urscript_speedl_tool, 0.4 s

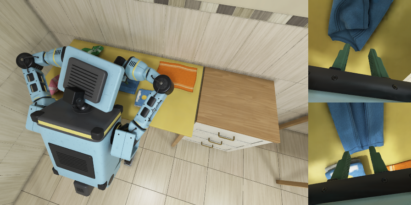R -200 845 585, 4 99 13, 26 -14 96, 40. L -435 848 633, 4 99 12, -9 13 -99, 40. Base. Camera 1787, 0 90 43, 100 1 0

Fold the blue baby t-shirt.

speedl(in_tool([0.000, 0.000, 0.000, 0.00, 0.00, 0.00]), a=5) # right
rq_move(162) # right
speedl(in_tool([0.000, 0.000, 0.000, 0.00, 0.00, 0.00]), a=5) # left
rq_move(162) # left
set_base([0.007, -0.090, 0.006])
